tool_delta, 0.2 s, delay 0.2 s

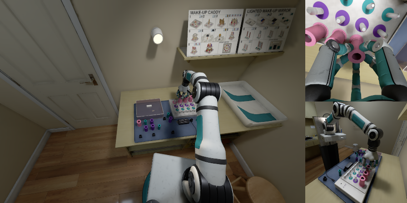R 289 735 697, 1 100 -2, -88 2 48, 31, tips 0 -22 146, 23 -7 146, 14 20 146, -14 19 146, -21 -7 146. Base. Camera 868, 0 76 65, 100 0 0

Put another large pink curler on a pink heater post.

R500500518500500500485t500513493i484506491m488484490r511485491l515505492 B500500500
